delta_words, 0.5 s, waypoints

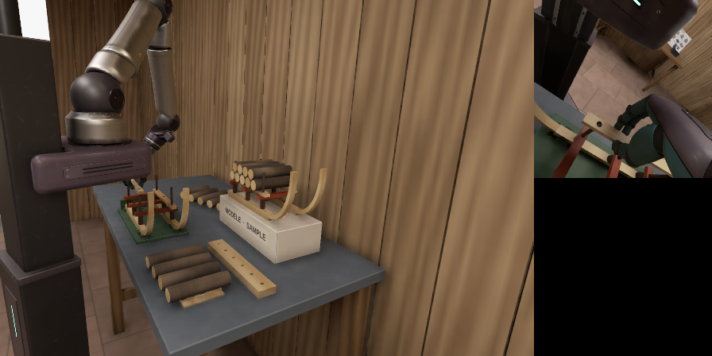R -422 304 1044, -3 100 0, -84 -2 -55, 12, tips 15 33 124, 24 60 125, 6 61 125, -10 43 56, -22 42 51. Base. Camera 465, 1 24 97, 100 -4 0

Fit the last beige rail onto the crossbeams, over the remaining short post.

R down 2 tipaway 0 close 12t503523491i498488496m499489495r500500500l500500500 B500500500
